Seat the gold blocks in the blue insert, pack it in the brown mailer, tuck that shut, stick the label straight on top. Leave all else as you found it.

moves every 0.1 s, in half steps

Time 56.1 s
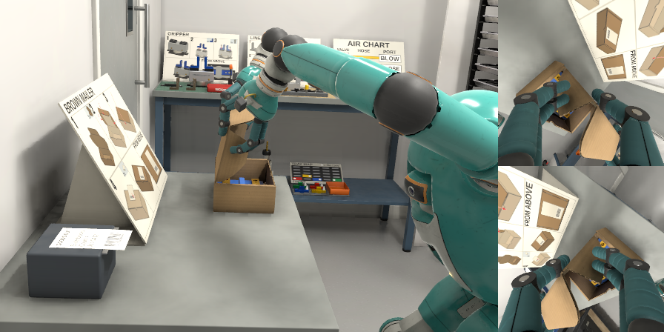C516 R492570594455582464564557552033t500474645i512525646m488524647e557548673 L494569543453582533434442548033t500525645i512476647m488475647e560533459

R529530492 L527530509
R526532498m500499499 L525530504m500501500
R521536499t500501500 L520534501
R514534498 L515534501
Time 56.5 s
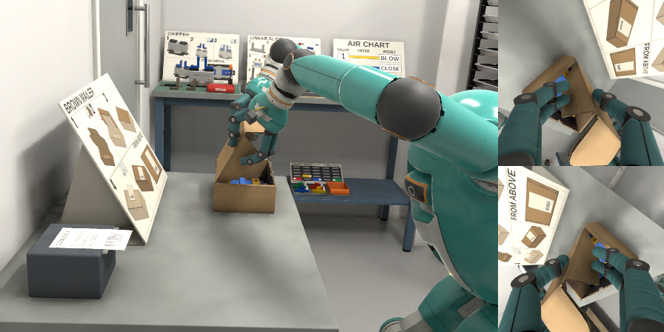C516 R498577593456582464563557552034t500473645i512525646m488523646e560549676 L500576544453582534434442548033t500526645i512476647m488476646e561535457

R511536501t500502500m500501500 L510534498
R507534504 L506532496
R503532508t500503500 L503530495
R500530509t500502500 L501528494m500501501
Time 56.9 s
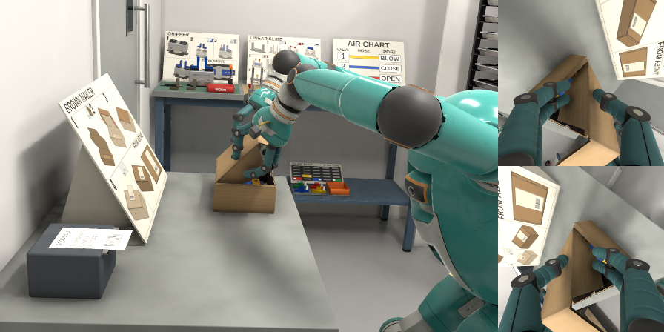C516 R500584593456582464563557552035t500472646i512525646m488525646e561552678 L502583544454582534434443548034t500526645i512476647m488476646e561538455

R499520506500500500500t500505499i500498500m500497500 L500518496
R498510504t500509498i500495499m500494499 L499508497
R498504504500500500500 Lt500499501
Rt500508498
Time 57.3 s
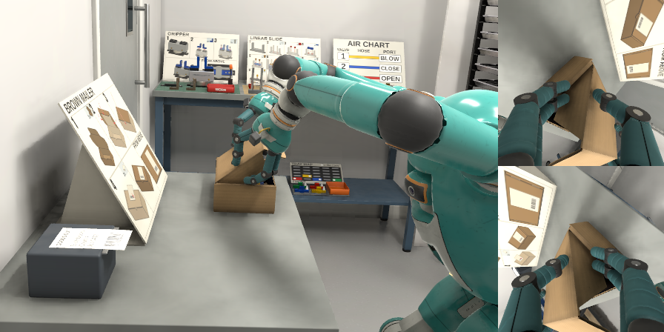C516 R500586594455582463563558552032t500474646i512521646m488524646e562553679 L502586543454582534434443548034t500526645i512476647m488475647e561539455

Rt500505498i500499500m500496499 Lt500499500m500502499
R499504502t500503499i500501500m500498499
Rt500502500i500502501m500499500
Rt500502500i500503501
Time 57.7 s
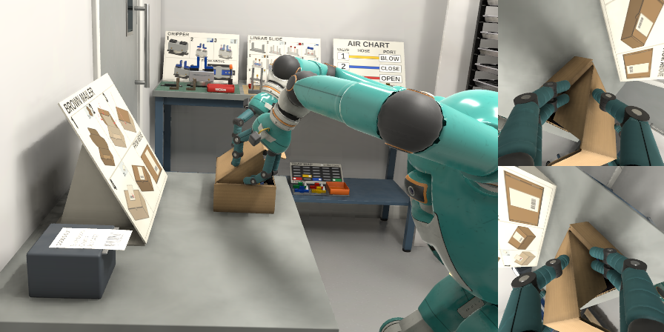C516 R500586594455582463563558552031t500474645i512521646m488523646e562553679 L502586543454582534434443548034t500526646i512476647m488475647e561539455

Rt500501500
Rm500500501
Ri500502500 L499492497t500508500i500492500m500494499
L499480488t500519499i500483500m500483499e512484495
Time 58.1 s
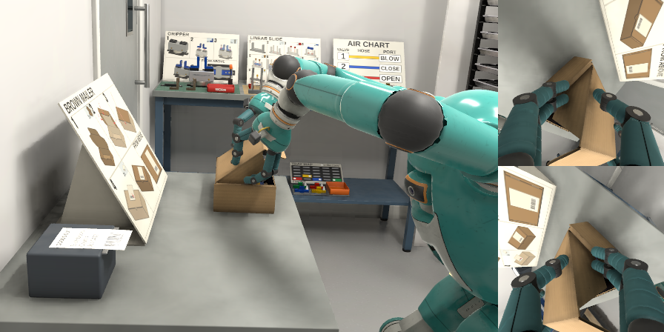C516 R500586594456582463563558552033t500473646i512523646m488523647e562553679 L502585542454582534434443548040t500529646i512473647m488472647e561539455

R497504501t500501500 L503470486498494495500t500526499i500476499m500472498e510480498
R499506502m500500499 L509468491497486485500t500522500i500477500m500474499e500478513
R499510502 L513472502493482478500t500513500m500485500
R497512501 L517474506490478475500m500495501
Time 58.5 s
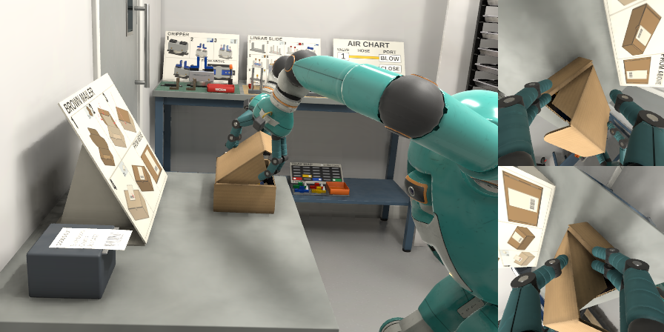C516 R500587594455582463563558552035t500472646i512524646m488523646e562553680 L504578541460588526423453542089t500553645i512448647m488446646e561534457

R497510501t500504499i500499500m500499500 L518476509490474475500
R500510500t500507498i500496499m500497499 L517478511489474474500m500501500
R500512500m500496499 L517480511488474476500m500501500
R498514499 L517480511488474476500
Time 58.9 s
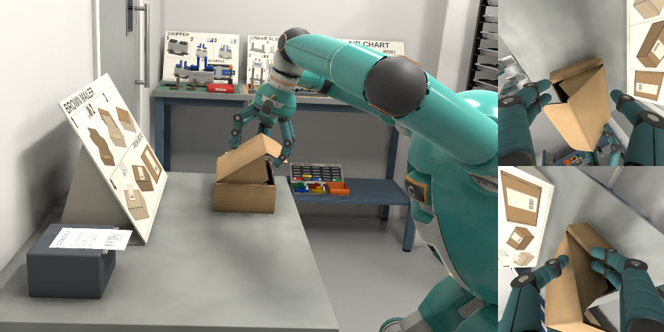C516 R500588594455581463563558552031t500473645i512521646m488522645e562553680 L509573543474596512408471528090t500554645i512447647m488447647e557528467

R497514501 L515484519488474476500
L509490534490474475500
Rm500500501 L503498555493474474500
L497506572494474472500
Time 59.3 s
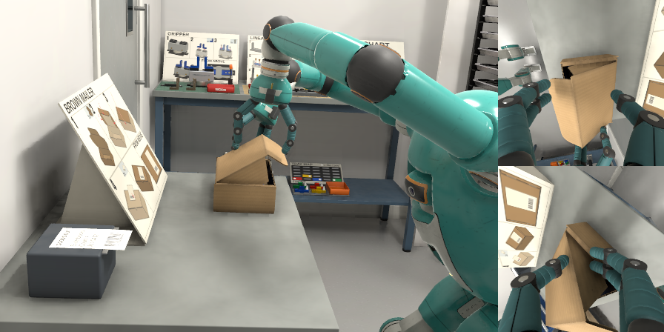C516 R500588594455581463563558552030t500474645i512521645m488520645e562554680 L511572552492600503401492510090t500554645i512447647m488447647e552525482

Rt500505499i500501500m500501501 L495514576495476475500
Rt500504500 L493520566497482480500
R497510501m500502501 L493526544498488486500
L494536520
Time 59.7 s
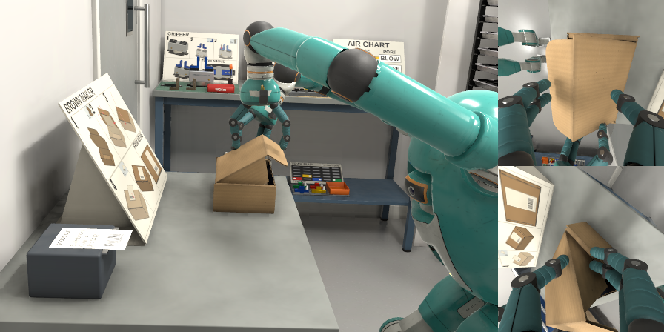C516 R500588594455581463563558552030t500474645i512521645m488520645e562554680 L510575564505600500400505499090t500554645i512447647m488447647e547528501

Rt500503499 L496540503
Ri500501500m500503501 L496534498
Rt500502500i500502501 L496526498501500503500t500498500m500502500
L497518501500500509500t500494500i500504500m500505500e504494488
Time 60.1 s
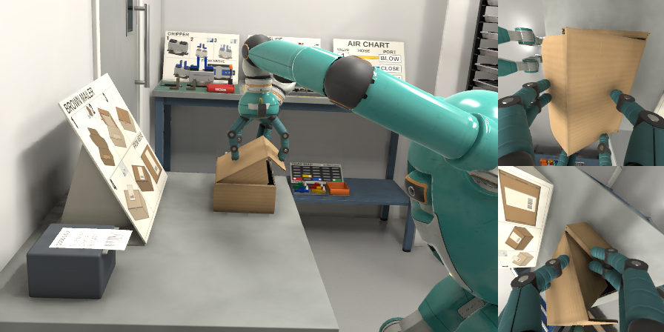C516 R500589594455582463563558552030t500474645i512523646m488519645e562554680 L510583564504600500400504498089t500553645i512447647m488447646e546532500

Rt500503500i500500501 L497510501500500513500
L496506500502500514500t500495500i500504500m500505500
Rt500502500i500500499 L494508499500500513500t500496500i500504500
Ri500501500m500504502 L494508499500500513500m500504500
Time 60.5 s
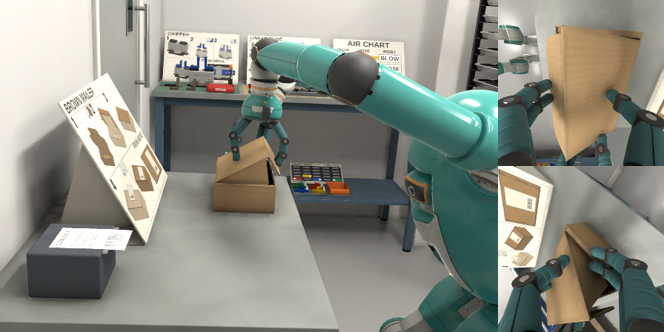C516 R500589594455582463563558552030t500474645i512523646m488519645e562554680 L509584564494600500400494498080t500547645i512450647m488451646e547529497

Rt500501500 L495506502501500512500t500497500i500504500m500504500
R497508501m500505502 L493506501500500509500t500497500i500504500m500505500
L494504499499500506500t500497500i500504500m500505501
Ri500501500 L491502500t500497500i500504500m500505501
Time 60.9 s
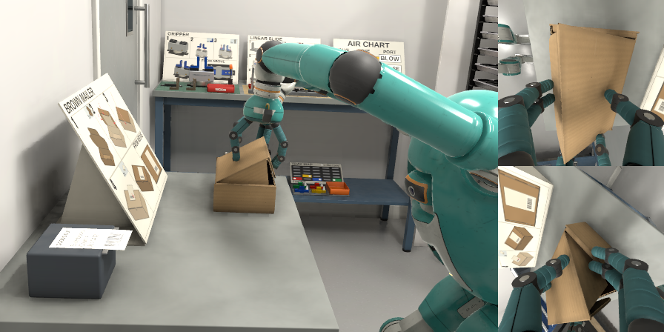C516 R500589594456582463563558552030t500474645i512524646m488519645e562554680 L508585564488599500401488498074t500544645i512452647m488453646e547529496

L491502500501500503500t500496500i500506500m500507500
L491504500500500504500t500496500i500506500m500507500
L491502500t500496500i500506500m500507500
Rt500501500 Lt500495500i500507500m500508500
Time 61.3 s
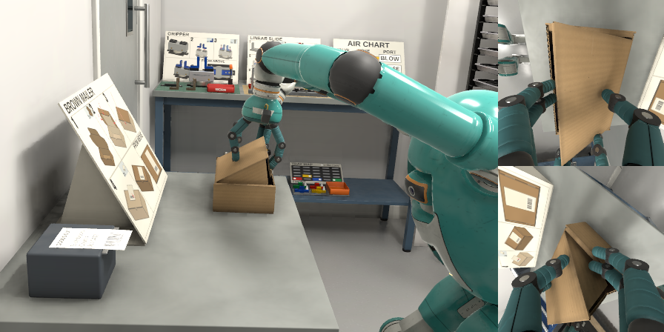C516 R500589594455582463563558552031t500474646i512524646m488519645e562554680 L507585564486599500401486498067t500539645i512456647m488456646e547529496

L496502500t500494500i500508500m500509500
Lt500494499i500509499m500510499
Rt500501500 Lt500493499i500509499m500510499
Lt500493499
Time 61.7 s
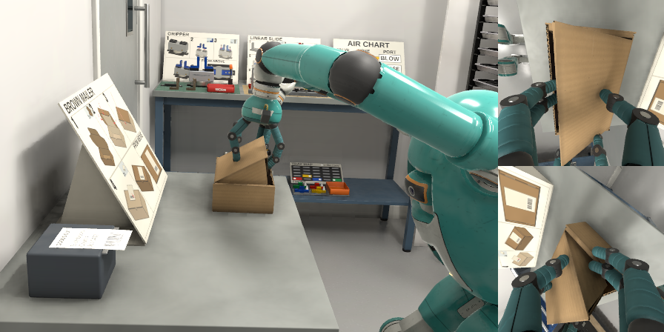C516 R500589594455582463563558552031t500474646i512524646m488519645e562554680 L507585564486599500401486498060t500537645i512460646m488460646e547529496

Lt500494499
hold
Lt500496500i500505500m500506500
L498504499501500503500t500498500i500503500m500504500
L501508498500500509500t500499500i500502500
L505512498500500509500t500499500m500503500
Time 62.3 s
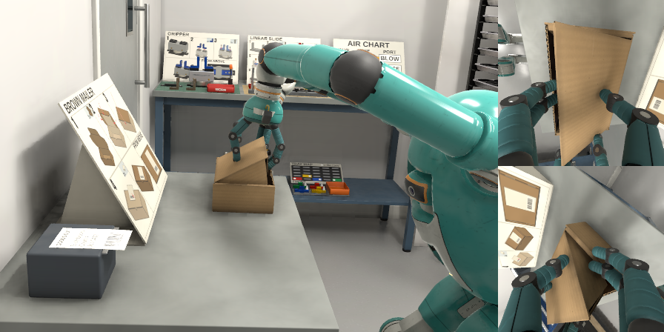C516 R500589594455582463563558552031t500474646i512524646m488519645e562554680 L507586564483598500402483499060t500537645i512460646m488460646e548528495

L505516498501500507500t500499500
R497502501t500500499m500503501 L508516497499500502500t500499500i500501500m500501500
R497494501t500499500m500501500 L508514497499500493500t500499500i500499500m500499500
R497484505t500498500i500502500m500502500 L508512497499500488500t500499500i500498500m500498500
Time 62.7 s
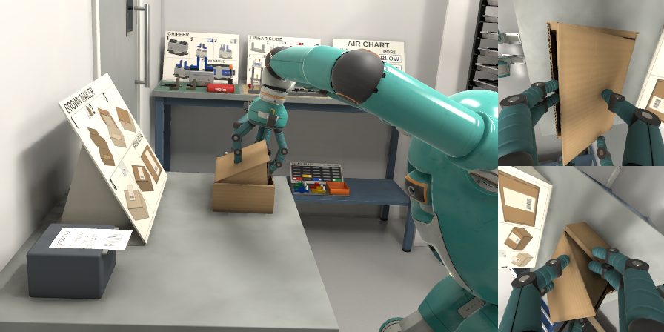C516 R500589594456582464563557552031t500474645i512524646m488519645e562554680 L508587564481598500402481499064t500540645i512459647m488459646e548528494

R496476512t500496501i500503500m500503500 L508512497499500484500t500501500i500497500m500497500
R497470519i500504500m500502500 L508514497500500482500t500501500i500497500m500497500
R498468526t500497500m500504500 L509514500500500482500t500506500i500495500m500495500
R498464530t500499500m500505501 L507514499498500483500t500506500i500497500m500497500
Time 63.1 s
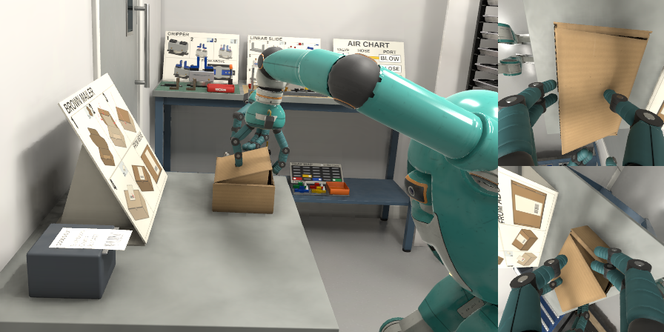C516 R500583598456582463563558552038t500470646i512528647m488523645e564551681 L510588564490600501400491499071t500544645i512455647m488456646e547530495

R499460533m500505501 L507514499498500483500t500506500
R499464529 L505518498499500484500t500505501
R498474521 L505520498501500485500
R499486511m500502501 L504520497499500488500
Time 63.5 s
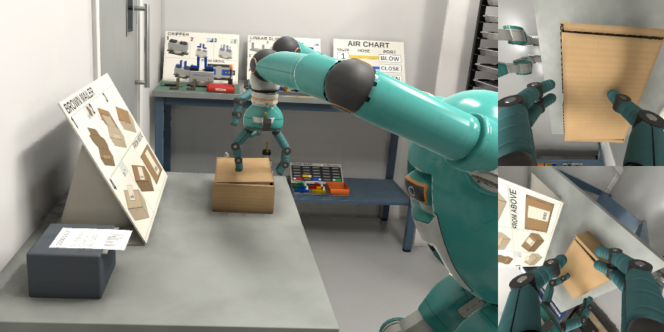C516 R500575604455582463563558552041t500470646i512529647m488527646e568549683 L511590564499600500400499499078t500549645i512454647m488454646e546533496

L503520499
R497500501 L501518498t500500501
L501518498t500499500
R497502501
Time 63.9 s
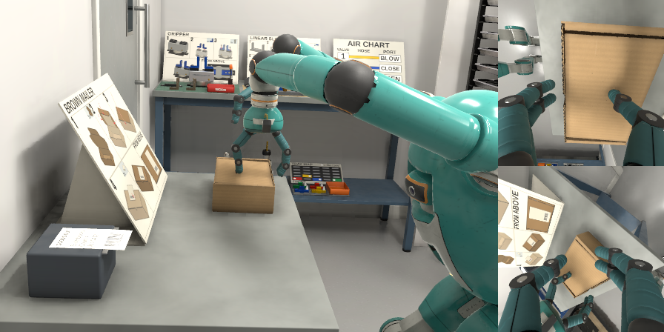C516 R500574605456582463563558552041t500470646i512529647m488529647e568549683 L512591564500600500400500499079t500550646i512454647m488454646e545533496

Lt500498500
hold
Lt500497501
hold
R496502500
Lt500496501
hold
Lt500496501
Lt500496501
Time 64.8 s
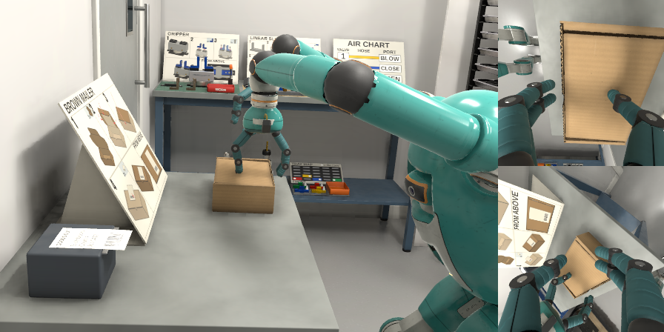C516 R500574605456582463563558552042t500470646i512529647m488529647e568549683 L511591564500600500400500499078t500549645i512454647m488454646e545533496

R500500500501500498500 L503514499t500495501
R513494502501504494500e504488500 L503500499
R531486505502512487500 L499482493
R563484508506522476500 L489472469
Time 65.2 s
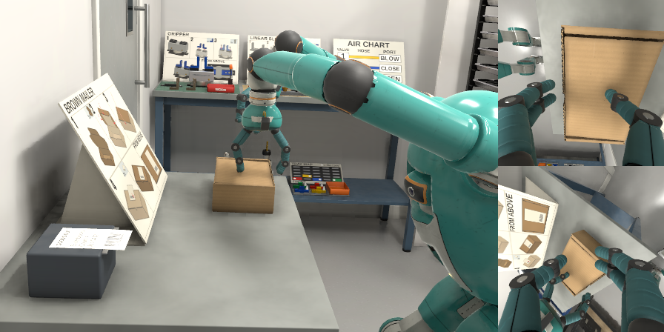C516 R505573606459585467570552548042t500470646i512529647m488529647e569547683 L511588562502600500400502499074t500545646i512454647m488454646e546533497

R590488508508530466500t500504500i500496500m500496500 L475472444501500498500t500497499i500504500m500504500
R601492509510534463500t500507498i500496499m500495499 L464486421500500504500t500491499i500512500m500512500e513490444
R603492510510536463500t500504500i500497500m500496500 L459496409499500515500t500490499i500512500m500512500
R605492511512536463500t500507498i500495499m500494499 L459498405500500527500t500488500i500512500m500512500
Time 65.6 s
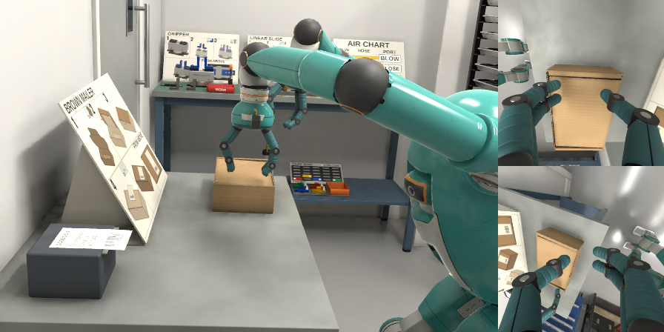C516 R524571608475595480589531533033t500475645i512525646m488525647e570542683 L504585547497600500400497499059t500538645i512462647m488462647e548531485

R603494510516536465500t500513496i500490498m500490497 L460502403500498536500t500488500i500512500m500512500
R597494509516536468500t500499500i500500501m500501500e496476487 L460502403498498544500t500488500i500512500m500512500
R588494509517534471500m500503501e497474487 L462502404499498546500t500488500i500512500m500512500
R564496506514524478500 L461500406499500546500t500497500i500502500m500502500
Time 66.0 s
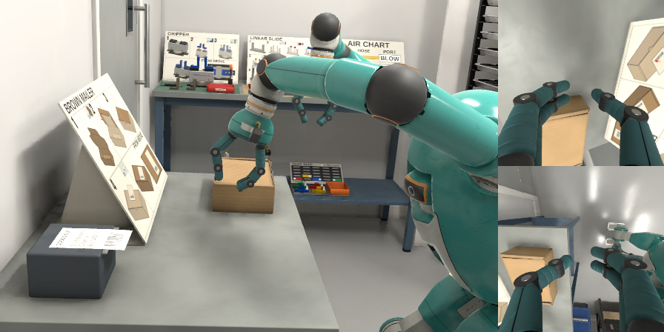C516 R546570611494600496599507510027t500479644i512522646m488522646e570537681 L495586526467594499406467498032t500524646i512476647m488476647e557531465

R541498503509514487500t500496501i500502500 L459502405498500548500t500491497i500507498m500507498
R520500501504508493500m500501500 L457504404499498549500t500499500i500502500m500502500
L459502405499498549500t500491497i500507498m500507498
R500500500 L459502405498500548500t500500501i500501501m500501501e558526435
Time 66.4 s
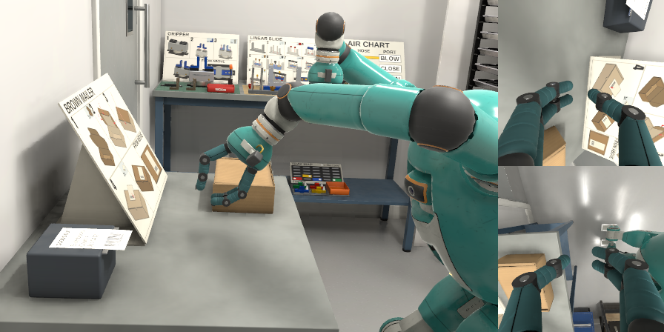C516 R552569611500600500600500503032t500475645i512524647m488524647e569536680 L483586502432573497427432498019t500517644i512481646m488481645e569536447

L459504405499500546500t500497499i500503499m500503499e557530442
L460504403500498547500t500491497i500508498m500507498e554536447
L458502402500498547500t500499500i500501500m500501500e551536454
L457504404500500540500t500495499i500504499m500504499e540532466
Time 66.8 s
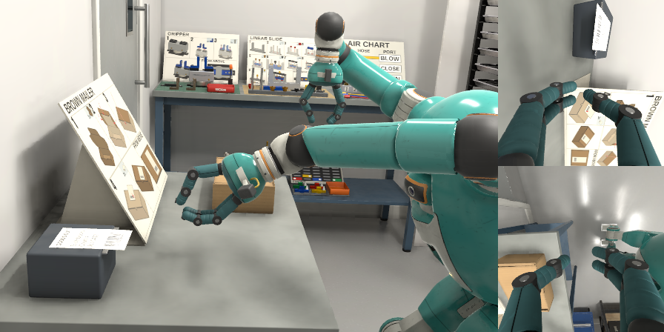C516 R552569611500600500600500503032t500475645i512524646m488524647e569536680 L474586481411546497454411497011t500513643i512485645m488485645e581543436

L456506406498500530500t500507503i500496502m500497502e528528476
L459510409499500520500e520522483
L463510418499500511500e512514490
L473508439m500498501e501506498
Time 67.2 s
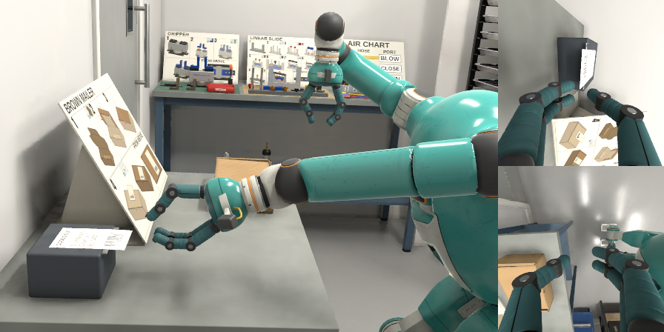C516 R551569611500600500600500503032t500475645i512524646m488524647e569536680 L465588462406534496466406498019t500518645i512482646m488483646e586548432

L483504464499500502500
L490500484
L496502494
hold
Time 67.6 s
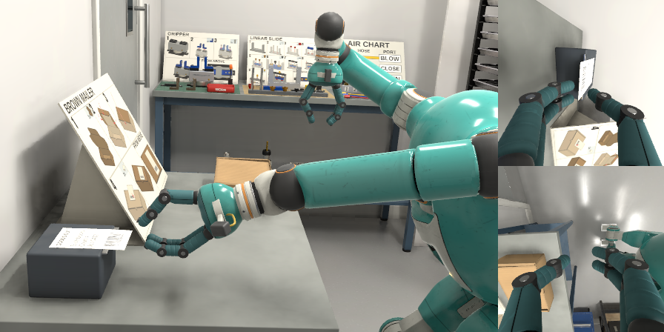C516 R551569611500600500600500503032t500475645i512524646m488524647e569536680 L464588459406534496466406498020t500519645i512482647m488482647e586548432

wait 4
R503500499
hold
hold
hold
L494504499t500498499i500502499m500502499
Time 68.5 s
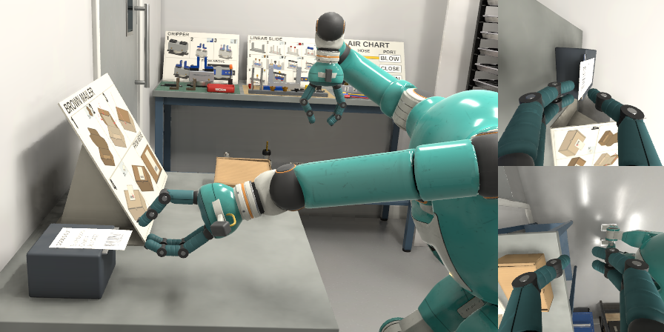C516 R552569611500600500600500503032t500475645i512524646m488524647e569536680 L464588459406534496466406498020t500519645i512482647m488482647e585548432

L486510497t500495499i500504499m500505499
L477516497t500499500i500501500m500502500
L471518496498502499500t500496499i500503499m500503499
L468512497t500502501i500499501m500498501
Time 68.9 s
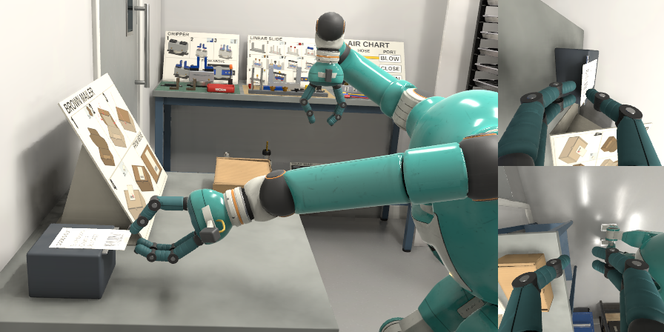C516 R552569611500600500600500503032t500475645i512524646m488524647e569536680 L460590458406534497466406499014t500516645i512484646m488485646e581550434

L471504496500500500500t500498501i500503501m500503501
L476502499t500497501i500503501m500503501
L480502499t500496500i500505500m500505500
L488500501t500495500i500506500m500506500
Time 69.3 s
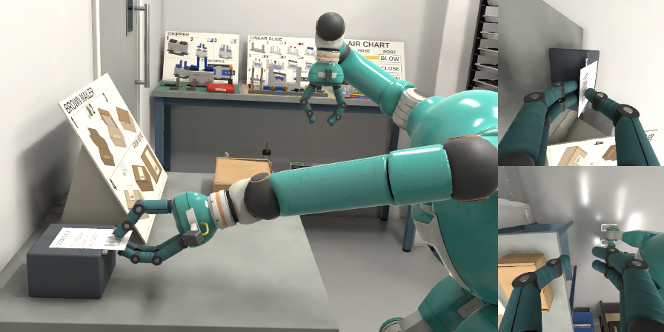C516 R552569611500600500600500503032t500475645i512524646m488524647e569536680 L454592458406534497466406499010t500514646i512487647m488487647e577551436

Lt500495500i500505500m500506500
L500500500t500495500i500505500m500506500
Lt500497500i500506500m500505500
Lt500497499i500502499m500502499
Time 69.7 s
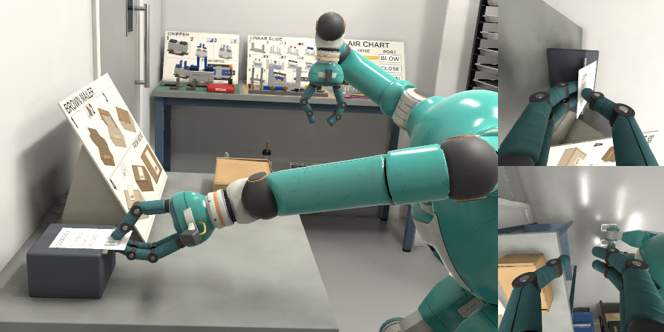C516 R552569611500600500600500503032t500475645i512524646m488524647e569536680 L453591458406534497466406499000t500509646i512493647m488493647e577551437

Lt500494496i500504497m500504497
Lt500490494i500506496m500507495
Lm500507496
R504490505t500508500i500495500m500495500 Lt500490496m500507497
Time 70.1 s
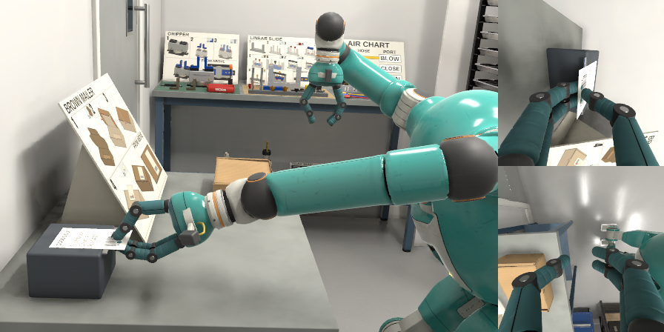C516 R552569611500600500600500503032t500475645i512524646m488524647e569536680 L453592458406534497466406499000t500508644i512494646m488494646e576551437

R512472511501500503500t500510500 L503498499
R520452517502500505500t500504500m500495500 L504496500i500506498
R523436521501500507500t500504500i500495500m500495500 L509492500
R511436510498500508500i500495500m500495500 L515486501502500501500
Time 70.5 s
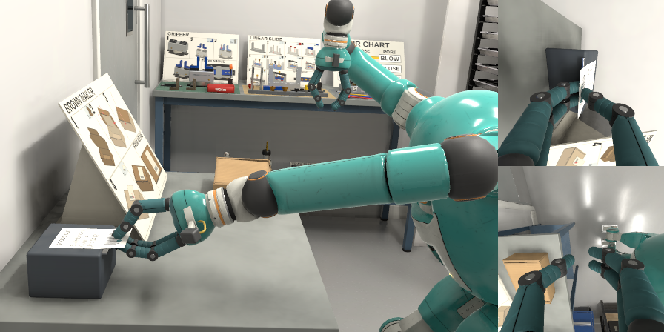C516 R556558615496600500600504503019t500482645i512518647m488518647e572533681 L453591458406534497466406499000t500508645i512494646m488494646e577551437

R488452489498500508500i500495500 L524482501
R459476466501500507500t500505499i500496499m500496499e472474463 L525468499501500498500
R435494446502500505500t500501500i500498500m500498500e462472451 L521456499501500494500
R423504436501500507500t500505499i500496499m500496499e453478442 L521446511499500493500
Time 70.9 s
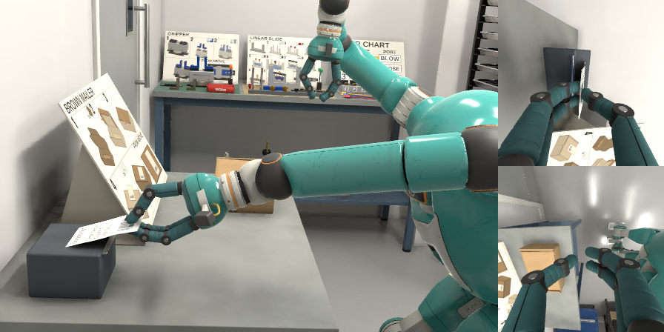C516 R548553608492600500600508503011t500486645i512514646m488514646e567528674 L458584458407536497464407498000t500507645i512494646m488494646e582547435

R419508434501500507500t500498501i500500501m500500501e456480441 L527450530499500493500
R419508434499500506500m500501500e460482439 L535458554
R419508434498500508500t500497501 L541472577
R418508431498500508500i500501500m500501500 L544482590
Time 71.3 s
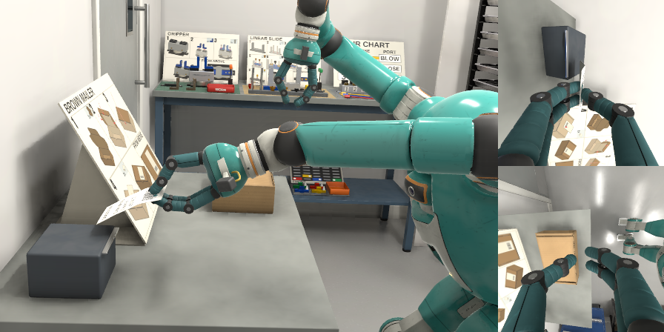C516 R530555594487599500599513503012t500485646i512514647m488514646e557525660 L466575469408539497461408498000t500507645i512494646m488494646e585542434

R418508431500500509500 L544488594
R418508433500500509500 L545494595501500498500
R418508433498500508500e469500425 L545498597501502498500
R419510434499500506500e473498421 L545500595i500507497m500508497
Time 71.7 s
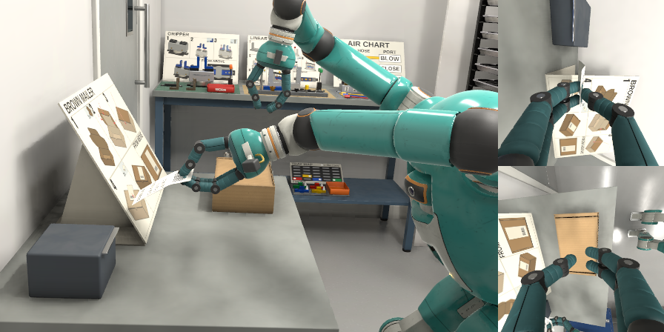C516 R510556577482598500598518503013t500484646i512514647m488515647e549525643 L477574493408539498461408499000t500507645i512494646m488494646e581541437

R420508432500500509500 L545500595
R420508432500500509500 L545500595501500498500e457482536
R418510433498500508500 L545500597
R423508440498500508500 L545498597499502497500
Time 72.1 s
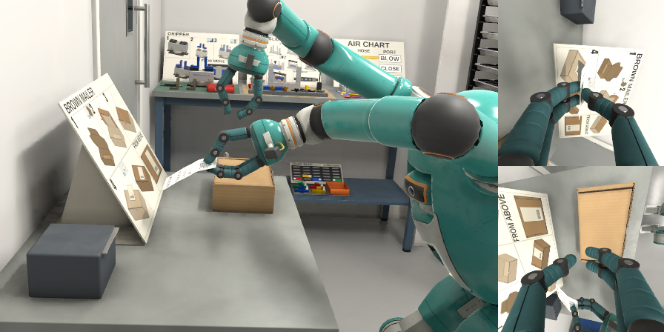C516 R493557563478597500597522502013t500484646i512515647m488515647e545526624 L487574514408540498460408499000t500507645i512494646m488495646e571538445

R434510453500500509500 L545500595
R456510480500500509500 L546500594e446482569
R485510517499500511500 L545500595501500498500e448476579
R504516545497500510500 L546500598e449480586
